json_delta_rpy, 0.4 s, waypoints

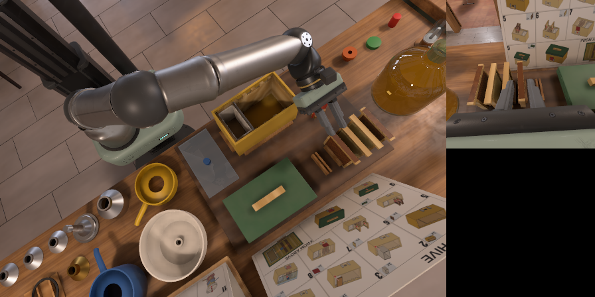R 477 529 146, 83 1 -56, 1 -100 0, 24. Base. Camera 568 255 768, -32 1 -95, 53 83 -16

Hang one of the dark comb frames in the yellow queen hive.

{"arm": {"position": {"x": 21.0, "y": 0.8, "z": -18.9}, "rotation": {"roll": 0.2, "pitch": -0.1, "yaw": 0.1}}, "base": {"forward": 0.0, "left": 0.1, "turn_left": 0.0}}
